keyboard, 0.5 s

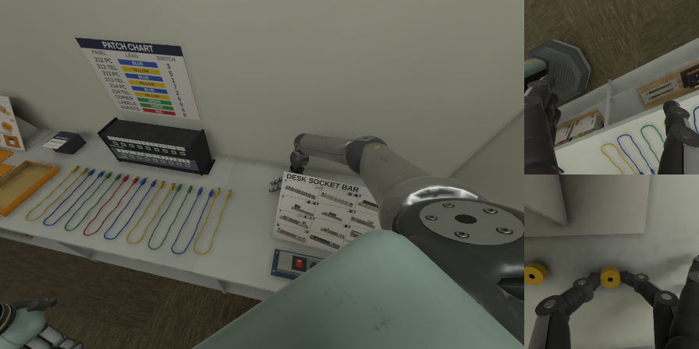R 144 820 578, -3 100 1, -98 -3 20, 21, tips 0 -22 145, 23 98 133, 0 17 146, -23 99 133. L -504 628 32, 1 100 0, -71 1 70, 126, tips 0 76 145, 23 -74 147, 0 -74 147, -23 -74 147. Base. Head -30 50. Camera 838, 0 77 64, 100 0 0

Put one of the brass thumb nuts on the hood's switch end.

R> a30 r40 w7 x17 thumb 0 10 -5 index 0 -9 8 middle 0 -14 -8 ring 0 -13 9 L> d1
